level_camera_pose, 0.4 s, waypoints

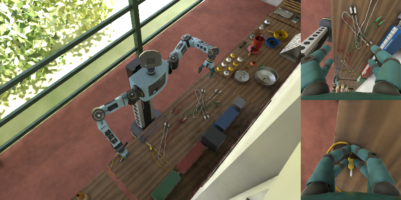R -304 1777 566, 3 100 4, 87 0 -49, 0, tips 19 -5 131, 19 5 132, -19 12 131, -19 -12 131. L 413 1458 1170, -15 97 -21, 82 0 -57, 88, tips 19 52 131, 19 -52 131, -19 -52 131, -19 52 131. Base. Camera 2594, -4 85 53, 100 5 0
R424944391503600504587500451000t500500500i500500500m500500500r500500500 L603865543485597479582500443088t500500500i500500500m500500500r500500500 B500500500

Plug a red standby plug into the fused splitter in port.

Rt500523487i500467477m500469481r500531481 L603865542485597479582500443088r500501500
